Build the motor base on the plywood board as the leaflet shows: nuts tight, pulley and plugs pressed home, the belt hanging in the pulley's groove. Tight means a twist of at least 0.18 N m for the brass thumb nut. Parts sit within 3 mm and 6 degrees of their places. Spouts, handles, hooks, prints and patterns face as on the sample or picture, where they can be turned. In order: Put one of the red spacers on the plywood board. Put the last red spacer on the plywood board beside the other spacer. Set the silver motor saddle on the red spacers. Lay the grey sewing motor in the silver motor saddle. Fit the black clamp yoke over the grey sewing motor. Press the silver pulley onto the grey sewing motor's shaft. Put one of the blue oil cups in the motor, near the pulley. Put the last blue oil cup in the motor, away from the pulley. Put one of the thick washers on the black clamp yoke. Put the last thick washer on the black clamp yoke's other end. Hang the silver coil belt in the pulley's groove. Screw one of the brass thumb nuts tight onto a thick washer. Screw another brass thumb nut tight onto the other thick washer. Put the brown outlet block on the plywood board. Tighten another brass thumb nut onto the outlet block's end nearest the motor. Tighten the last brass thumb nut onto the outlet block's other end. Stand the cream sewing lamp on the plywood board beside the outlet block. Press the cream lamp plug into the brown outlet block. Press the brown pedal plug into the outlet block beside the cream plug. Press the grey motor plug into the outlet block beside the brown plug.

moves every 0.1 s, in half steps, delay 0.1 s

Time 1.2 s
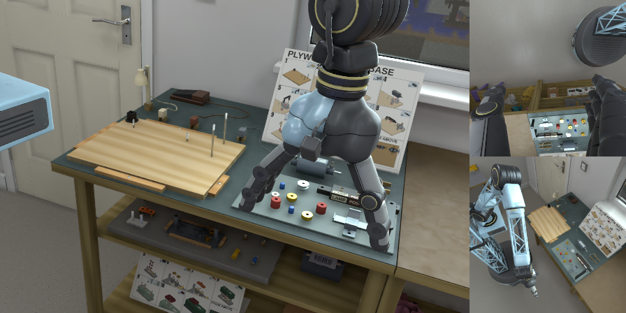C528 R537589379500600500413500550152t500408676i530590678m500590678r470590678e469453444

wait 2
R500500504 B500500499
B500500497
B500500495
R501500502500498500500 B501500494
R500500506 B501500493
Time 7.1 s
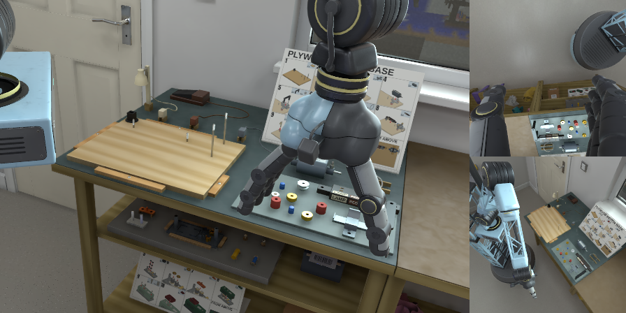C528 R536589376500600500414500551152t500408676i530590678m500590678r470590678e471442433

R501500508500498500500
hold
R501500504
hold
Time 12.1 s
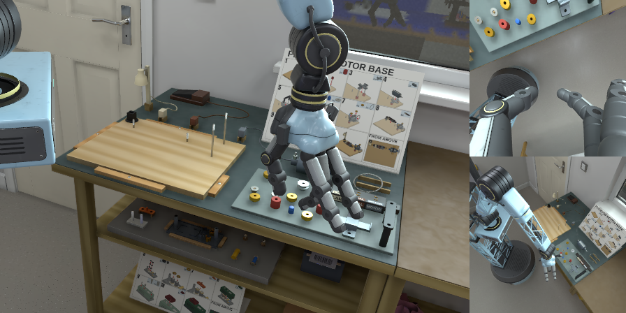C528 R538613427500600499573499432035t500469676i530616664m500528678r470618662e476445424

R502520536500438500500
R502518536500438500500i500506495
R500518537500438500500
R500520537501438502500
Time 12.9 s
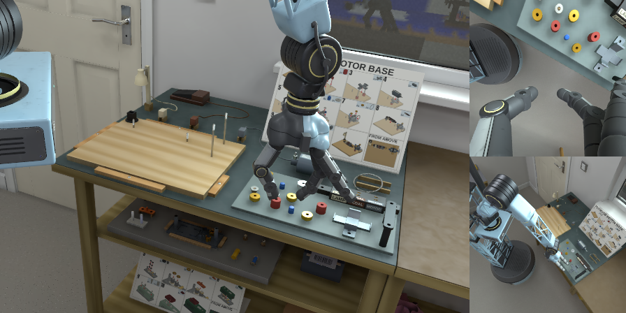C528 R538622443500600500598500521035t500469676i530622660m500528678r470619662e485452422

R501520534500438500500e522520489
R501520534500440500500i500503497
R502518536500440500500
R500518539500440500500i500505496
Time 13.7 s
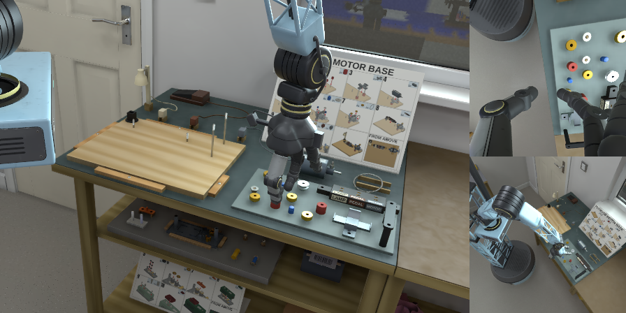C528 R538630457500600500547500588035t500469676i530625657m500528678r470619662e493460420

R502520536500440500500
R501520534500440500500
R500520537500438500500e527530491
R500518539500438500500
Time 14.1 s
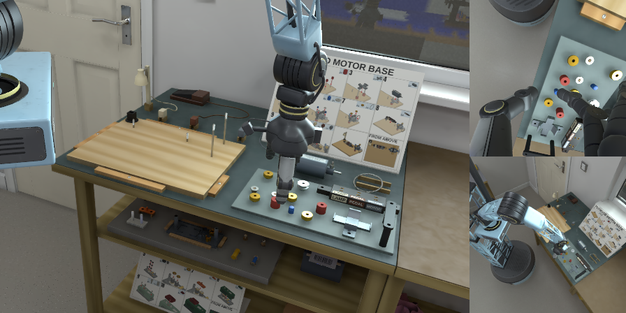C528 R539634465500600500502500600035t500469676i530625657m500528678r470619662e498466420

R501520534500440500500
R500518532500446500500
R500514526500456500500
R499510518502470499500
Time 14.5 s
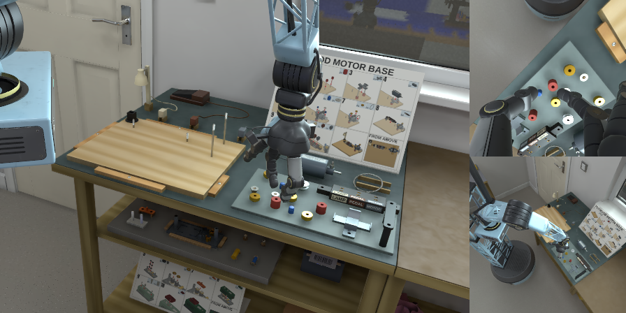C528 R539638473500600499458500591035t500469676i530625657m500528678r470619662e504473419

R501504508
R501500502500498500500
hold
hold
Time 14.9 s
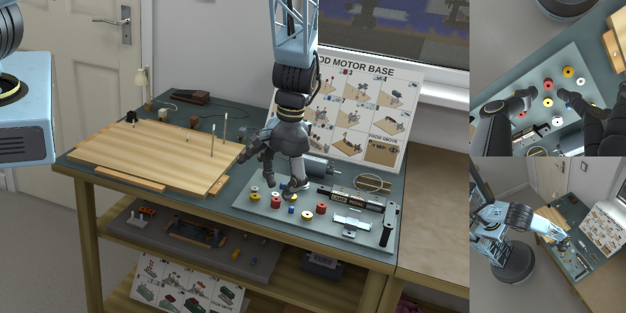C528 R539639475500600500446500584035t500469676i530625657m500528678r470619662e505475419

R497514499
R496528500
R496534500
R498532501
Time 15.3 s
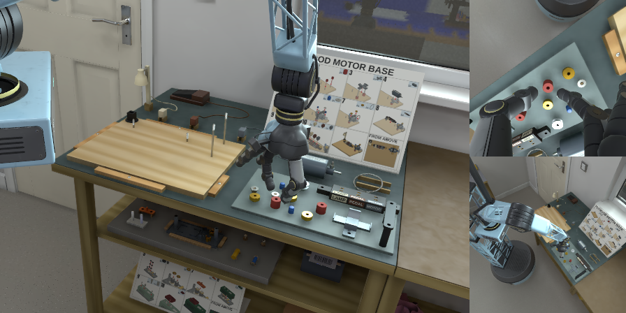C528 R539642475500600500447500585035t500469676i530625657m500528678r470619662e506476420

R500526500
R499520498
R500510500
hold
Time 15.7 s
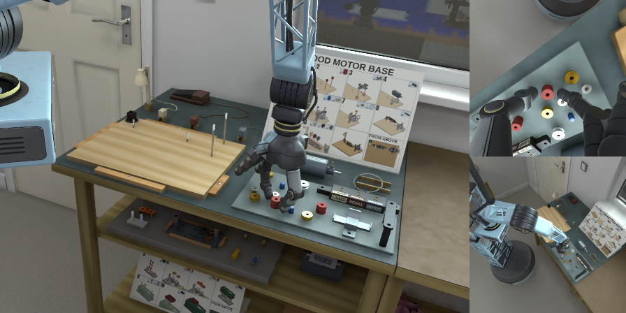C528 R538648475500600500447500585035t500469676i530625657m500528678r470619662e509480422

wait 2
Rt500503500m500497500
Rt500505500m500495500
Rm500495500
Rt500505500m500495500
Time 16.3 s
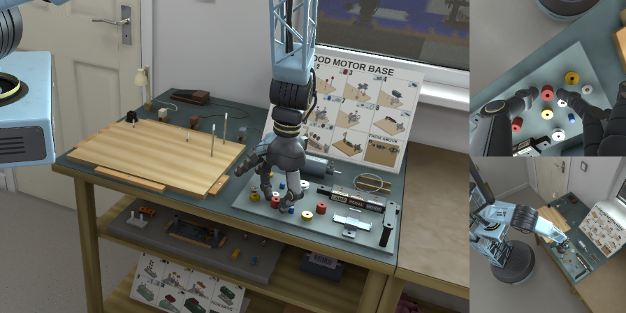C528 R539648475500600500447500585031t500472676i530625657m500525678r470619662e509480423

Rt500505500m500495500
Rt500505500m500495500
Rt500500501m500499500
Rt500503499i500498501m500493498r500505496
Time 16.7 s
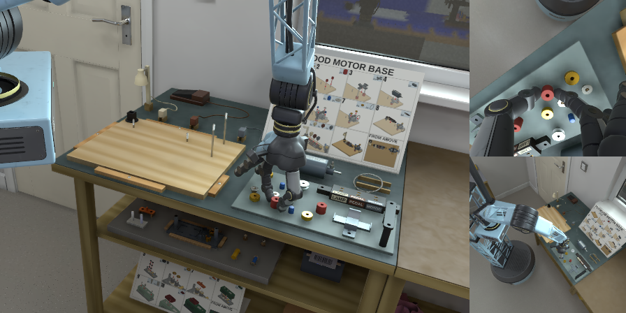C528 R539648475500600500447500585021t500477676i530625657m500521679r470619662e509480423

Rt500508497i500493506m500487495r500501499
Rt500512495i500493506m500482492r500496503
R500488500i500492506m500484493r500493506
R500468500t500512496i500492506m500483494r500494505
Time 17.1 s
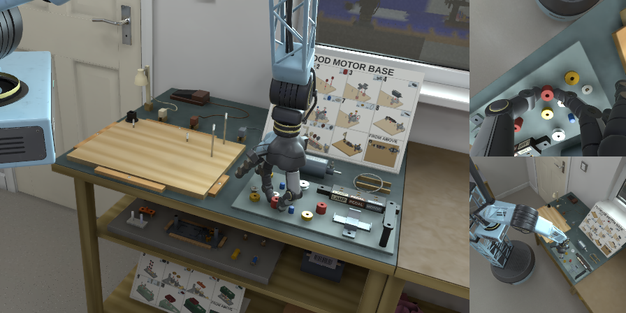C528 R539648475500600500447500585018t500477676i530619661m500519678r470617664e509480423

R497442499i500492506r500496503e477466470
R498418501i500492505r500496503
R494408513i500492505m500482493
R483414537t500510497i500492505r500498501
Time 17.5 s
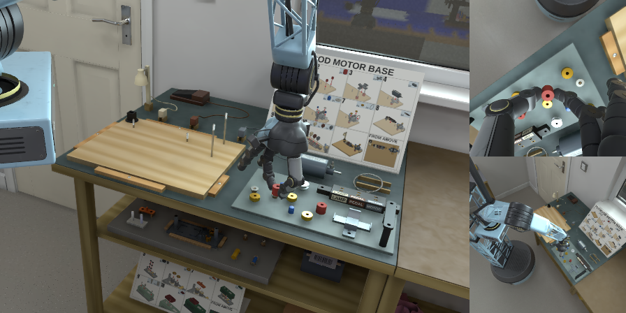C528 R538637475500600500446500584018t500478675i530610668m500519678r470610669e504473418

R470436566i500492505
R463462584i500493504
R456480595501498502500t500511496r500497502
R456486600
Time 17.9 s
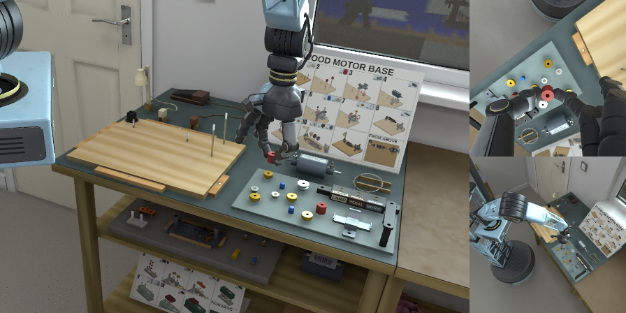C528 R533623487500600500446500584018t500478676i530600674m500519678r470607670e497464422

R456486600500498500500e497502562
R456486600e494504561
R455486598e492504561
R455486596i500498500r500501499e492506561
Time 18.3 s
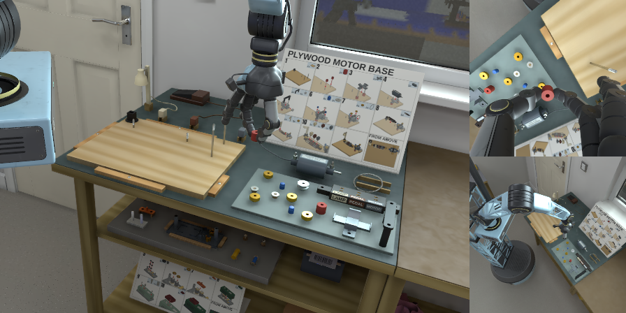C528 R524620509500600500445500584018t500478675i530598675m500519678r470605672e496465436

R455486598
R455488598503498501500i500498501r500500499
R456486595i500498501r500497501
R457486591500498500500r500495502
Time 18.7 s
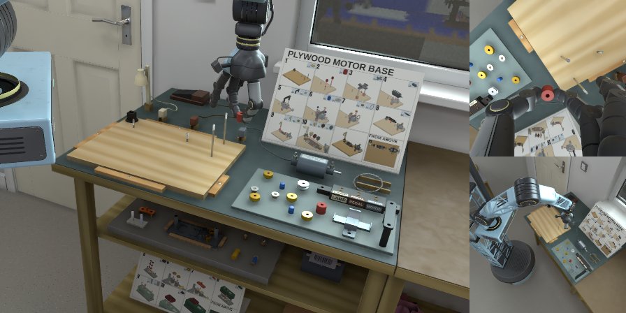C528 R514617530500600500445500584018t500478675i530596676m500519678r470605672e494466450

R463488580r500494503
R475492560r500494503
R486496534r500494503
R494498511
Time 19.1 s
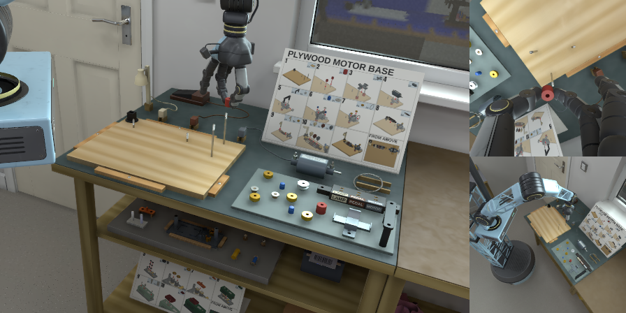C528 R506614547500600499444500583018t500478675i530594676m500519678r470598675e491468462

hold
hold
hold
R500516500503500501500
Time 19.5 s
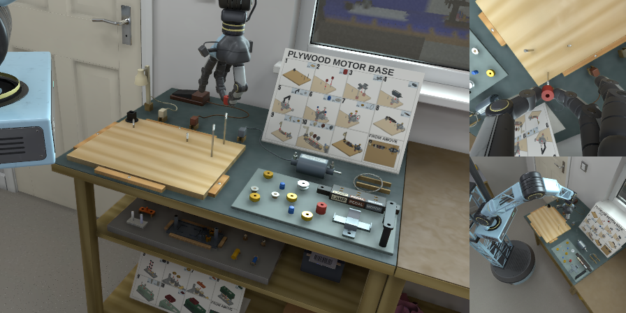C528 R505614549500600500444500583018t500478675i530594676m500519678r470595676e491469463

R500532500e518522501
R500534500501500502500e519526503
R501526502501500502500e513518506
R500522500e507514508
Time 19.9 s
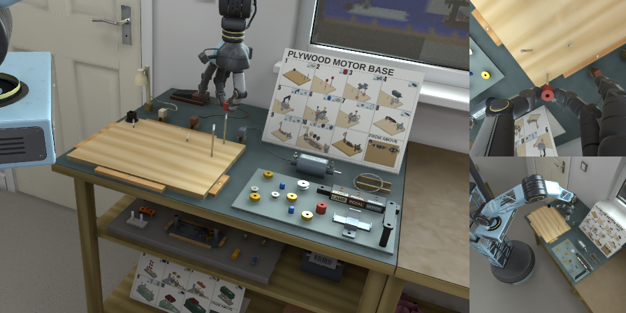C528 R505619549499600501444499583018t500478675i530594676m500519678r470595677e494472463

R500524500e506512509
R500538500
R500554500
R500572500
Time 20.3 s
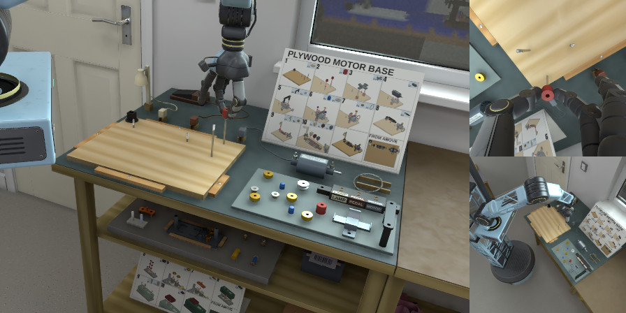C528 R505625549498600501444498583018t500478675i530594676m500519678r470595677e496476466

R500576500
R500568500
R499554498
R499538498
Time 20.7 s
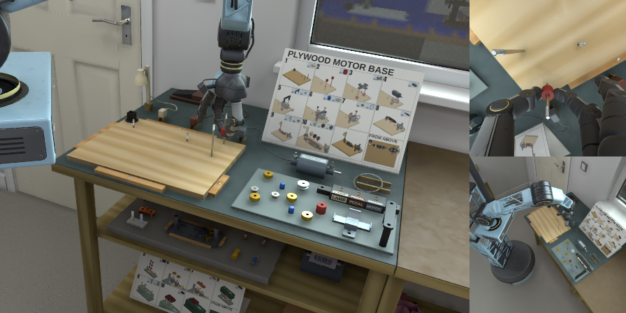C528 R505641549498600501445498583018t500478675i530594676m500519678r470595677e499485472

R500524500
R500512500
hold
hold
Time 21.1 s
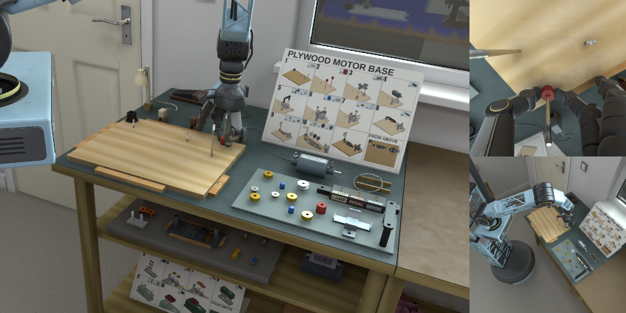C528 R505647549498600501445498583017t500478675i530594676m500519678r470595677e500488474

Rt500505498m500491497
Rt500499500m500499500
Rm500501500
Rt500499500
Rt500499500m500501500
